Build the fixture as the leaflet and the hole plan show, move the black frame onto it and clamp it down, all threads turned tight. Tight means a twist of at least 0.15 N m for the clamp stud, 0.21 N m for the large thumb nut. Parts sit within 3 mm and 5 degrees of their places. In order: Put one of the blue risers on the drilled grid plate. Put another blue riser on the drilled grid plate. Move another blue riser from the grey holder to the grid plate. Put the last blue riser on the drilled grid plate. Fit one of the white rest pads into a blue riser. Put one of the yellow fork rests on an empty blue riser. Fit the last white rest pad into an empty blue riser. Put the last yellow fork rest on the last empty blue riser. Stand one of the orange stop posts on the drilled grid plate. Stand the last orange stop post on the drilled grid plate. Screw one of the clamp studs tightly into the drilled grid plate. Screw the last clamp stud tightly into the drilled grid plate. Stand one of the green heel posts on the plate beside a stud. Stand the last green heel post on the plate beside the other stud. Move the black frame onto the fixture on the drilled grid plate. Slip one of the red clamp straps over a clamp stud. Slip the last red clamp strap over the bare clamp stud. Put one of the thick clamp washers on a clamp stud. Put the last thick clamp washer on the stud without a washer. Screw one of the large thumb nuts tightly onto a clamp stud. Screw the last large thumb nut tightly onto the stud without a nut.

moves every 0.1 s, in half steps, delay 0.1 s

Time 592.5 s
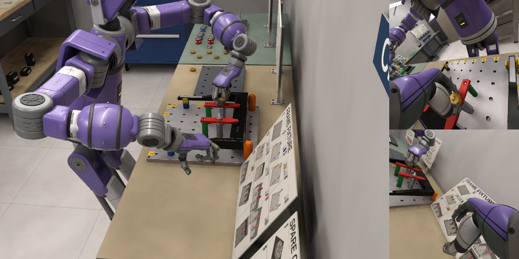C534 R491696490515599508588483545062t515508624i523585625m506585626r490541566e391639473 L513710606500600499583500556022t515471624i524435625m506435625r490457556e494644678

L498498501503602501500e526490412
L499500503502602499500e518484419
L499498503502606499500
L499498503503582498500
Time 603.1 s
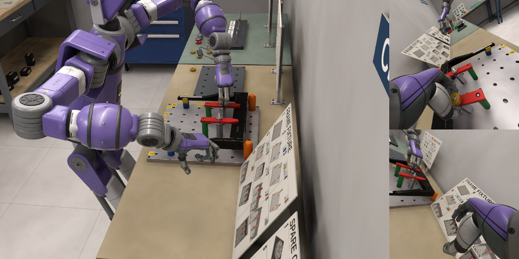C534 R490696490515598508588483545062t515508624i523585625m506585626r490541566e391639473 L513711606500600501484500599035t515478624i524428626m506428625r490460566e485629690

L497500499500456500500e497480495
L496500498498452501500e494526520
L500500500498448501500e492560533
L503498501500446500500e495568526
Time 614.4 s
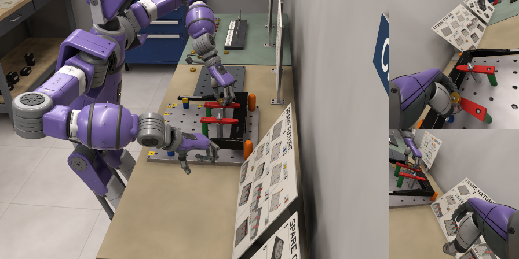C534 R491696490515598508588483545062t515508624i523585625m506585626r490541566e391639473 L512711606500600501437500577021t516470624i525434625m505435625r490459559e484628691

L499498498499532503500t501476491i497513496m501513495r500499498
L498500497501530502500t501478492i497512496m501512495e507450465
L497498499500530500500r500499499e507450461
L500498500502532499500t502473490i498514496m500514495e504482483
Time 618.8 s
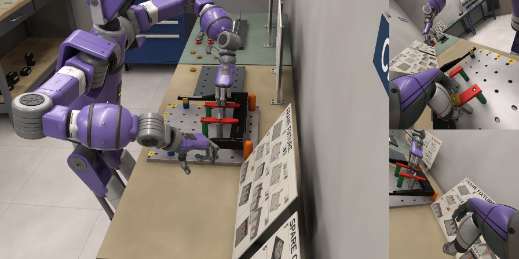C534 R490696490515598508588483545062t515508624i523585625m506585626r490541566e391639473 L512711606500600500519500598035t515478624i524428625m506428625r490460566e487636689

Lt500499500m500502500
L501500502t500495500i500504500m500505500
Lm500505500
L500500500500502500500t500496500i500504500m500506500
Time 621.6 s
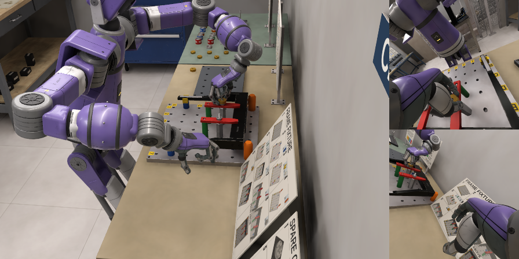C534 R490696490515598508588483545062t515508624i523585625m506585626r490541566e391639473 L512711607499600501597500523015t521467623i524440623m505434626r490457556e499643666

Lt496494498i500501499m501505498
Lt500501500i500499500m500499500
Lt499501500i500499500m499499500
Lt498502500i500499500m499498500
Lt497502500i500499500m500498500
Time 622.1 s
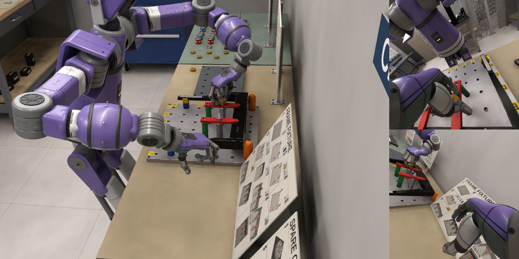C534 R490696490515598508588483545062t515508624i523585625m506585626r490541566e391639473 L512711607500600500597500522019t524469623i525438624m505432626r490457556e499643666

Lt496506500i499495500m500495500r500501502
Lt493511501i500488501m501493500r500501505
Lt491512501i499486501r500501505
Lt494508501i499492501r500501505
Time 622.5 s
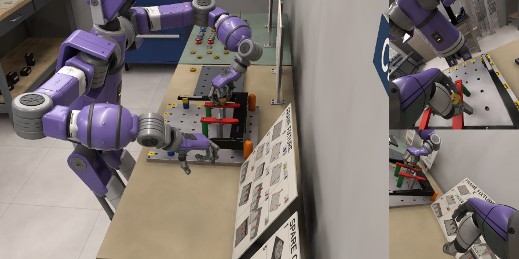C534 R490696490515598508588483545062t515508624i523585625m506585626r490541566e391639473 L513711606500600500597500522031t521476624i524432624m505428626r490457557e499643665

Lt498502500i499498500r500501505
Li500502500m501500500r500501504
Lr500501504
Lr500501502
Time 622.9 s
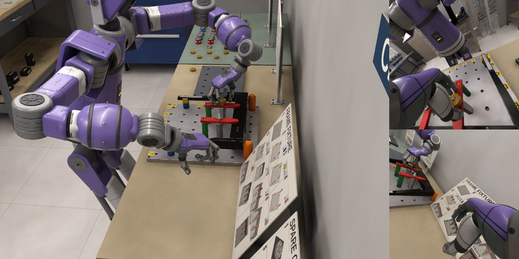C534 R490696490515598508588483545062t515508624i523585625m506585626r490541566e391639473 L513711606500600500597500523044t515483624i524424625m506425626r490459564e499643665

hold
hold
L500496500
L500480500
L499466503500498500500e496478509
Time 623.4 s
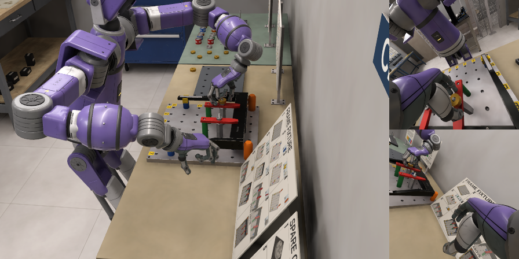C534 R490696490515598508588483545062t515508624i523585625m506585626r490541566e391639473 L513710606500600500597500523043t515482624i524425625m506425626r490460566e499643665

L495468522500488500500e489476532
L490480546500476500500e478484560
L486498572500470500500e463496586
L480514594500466500500e449504601
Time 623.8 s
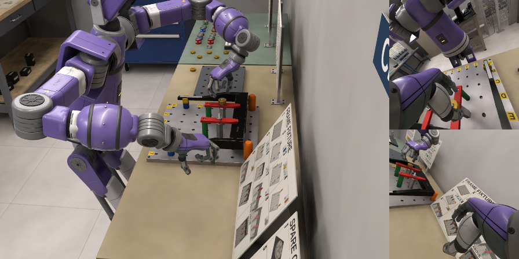C534 R490696490515598508588483545062t515508624i523585625m506585626r490541566e391639473 L511704613501600500594499535043t515482624i524425625m506425626r490460566e496639673

L478520602498464501500e438508606
L478520605499462503500e427510603
L478518602501464502500e423510589
L477518603500464500500e418510581
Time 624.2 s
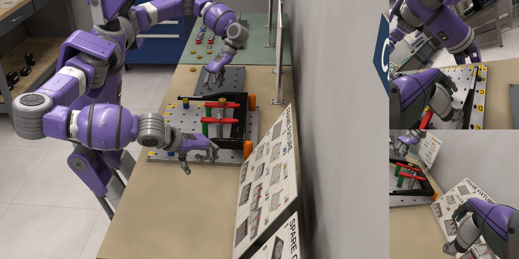C534 R490696490515598508588483545062t515508624i523585625m506585626r490541566e391640473 L506709635500600500581500559043t515482624i524425625m506425626r490460566e483640695

L477520601500464500500
L478522605501462502500
L477520603501464502500
L478520602500464500500
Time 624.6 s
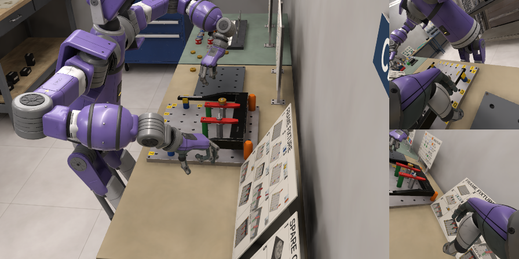C534 R490696490515598508588483545062t515508624i523585625m506585626r490541566e391639473 L501713658500600500561500579043t515482624i524425625m506425626r490460566e463643711

L480518601500464500500
L479520604503464501500
L478520605503464501500
L478518602500464500500
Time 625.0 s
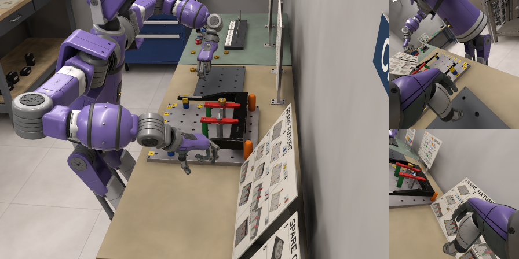C534 R490696490515598508588483545062t515508624i523585625m506585626r490541566e391639473 L496717680500600500537500593043t515482624i524425625m506425626r490460566e445647720

L477520603500462500500
L478520602502464499500e448510506
Re502504499 L478520602502464499500e454514505
L478520602500464500500e463512501
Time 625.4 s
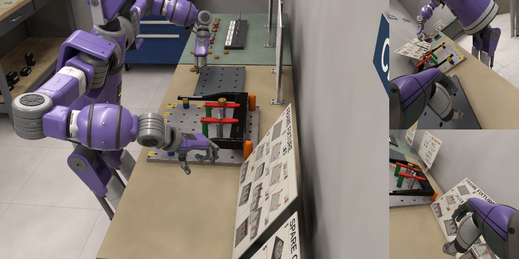C534 R490696490515599508588483545062t515508624i523585625m506585626r490541566e391640473 L491722703500600500510500599043t515482624i524425625m506425626r490460566e431648722

L478518602500464500500
L475522605501462502500
L478520602503462501500
L480520594503466501500
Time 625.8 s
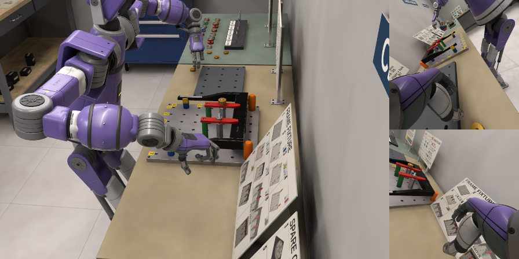C534 R491696490515598508588483545062t515508624i523585625m506585626r490541566e391640473 L486726725500600499482501598043t515482624i524425625m506425626r490460566e425650722

L487528567502474499500
L495534531502482499500
L500524512
L499508503
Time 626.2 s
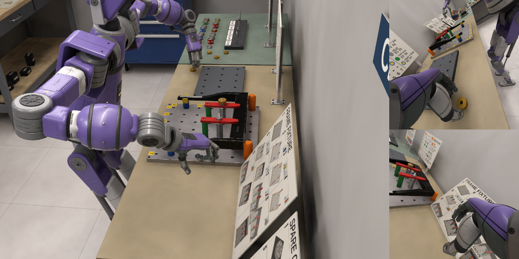C534 R491696490515598508588483545062t515508624i523585625m506585626r490541566e391640473 L483732738500600500464500593043t515482624i524425625m506425626r490460566e428650722

hold
hold
L497510499t500497500i500502500m500504499
L493522497t500495500i500505500m500506499
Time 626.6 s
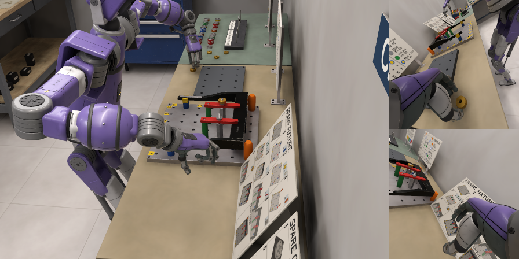C534 R490696490515598508588483545062t515508624i523585625m506585626r490541566e391640473 L483732738500600500464500593043t515482624i524425625m506425626r490460566e428650722

L496528498m500506500
L499526498t500496500i500504500m500505500
L500514500t500496500i500504500m500504500
L500504500i500504500m500505500
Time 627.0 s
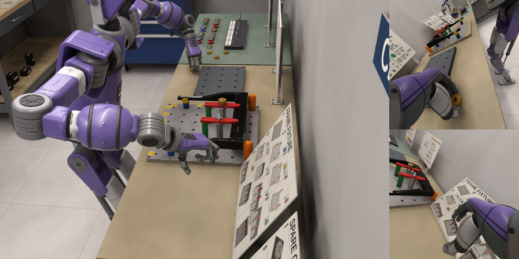C534 R490696490515598508588483545062t515508624i523585625m506585626r490541566e391640473 L483738737500600500465500594032t516477624i524430625m506432625r490460566e431650722

Lt499496500i500504500m500505500
Lt499495500i500504500m500505500
Lt499495500i500504500m500501500
Lt499499500i500505500m500499500
Lt500495499i499501500m500502499
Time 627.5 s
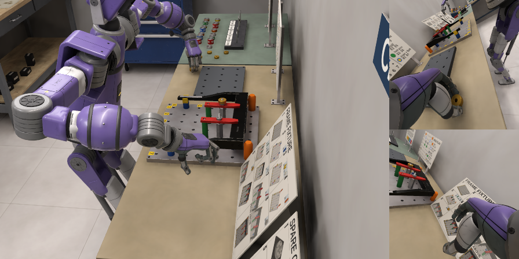C534 R490696490515598508588483545062t515508624i523585625m506585626r490541566e391640473 L483737737500600501465500593026t516476625i524435626m506436626r490460566e431650722

Lt500489497i499503499m500506498r500500498
L500496500t501483496i499505498m500508497r500500497e502494503
L501488497t501483496i499506498
L505474485498496501500i499507498m499508497r500500497
L514462470498490501500r500500497
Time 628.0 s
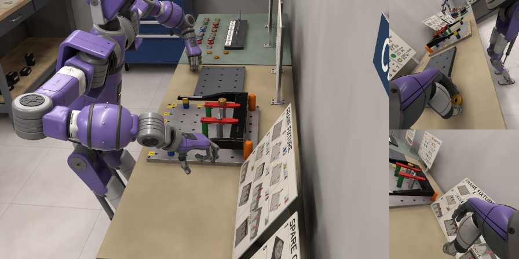C534 R491696490515598508588483545062t515508624i523585625m506585626r490541566e391640473 L483736737500600500465500594023t516474624i524435625m507436625r490460563e431650722

L528462443500482500500
L540470417500474500500r500500497
L545472405500472500500
L546474404499472498500
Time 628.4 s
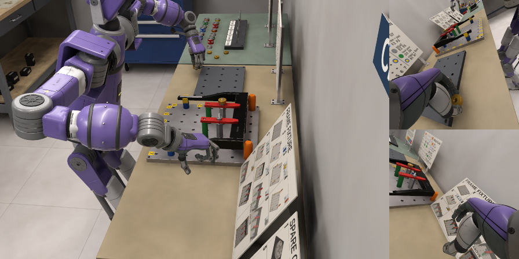C534 R490696490515598508588483545062t515508624i523585625m506585626r490541566e391640473 L488729725499600500453500588023t516474624i524435625m506437625r490460560e421648722

L548474402499470498500r500499498
L547474401499470498500
L547474401499470498500
L545474402498470501500i499508498r500499498
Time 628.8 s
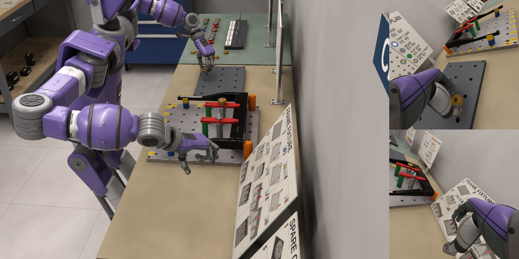C534 R490696490515599508588483545062t515508624i523585625m506585626r490541566e391640473 L499724704500600501435499576023t516474624i524435625m506437625r490459558e419645722

L543474401498472501500
L541474398499470498500
L533476397499470498500
L530474395498470501500
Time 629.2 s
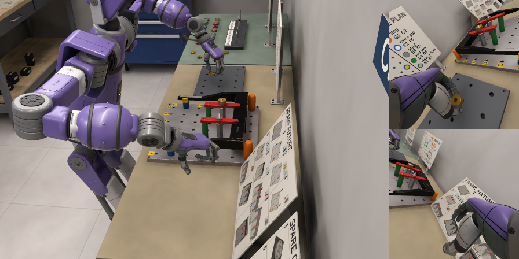C534 R491696490515599508588483545062t515508624i523585625m506585626r490541566e391640473 L508718683500600501420499560023t516474625i524436625m506437625r490458556e426643722

L525474395498468501500
L521474393499468498500
L514474393499468498500
L508472394499468498500e596518469
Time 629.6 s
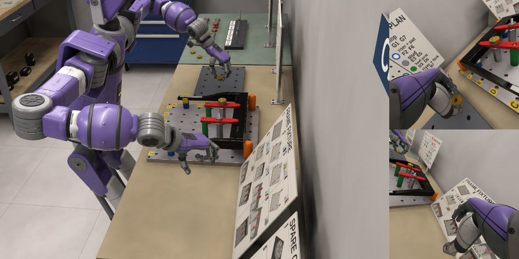C534 R490696490515599508588483545062t515508624i523585625m506585626r490541566e391640473 L514713660499600500409499541023t515474625i524436625m506437625r490458556e440646721

L502472393500468500500e611514455
L499474395500468500500e618512440
L492476392500470500500e622514423
L487474391500470500500e622512404
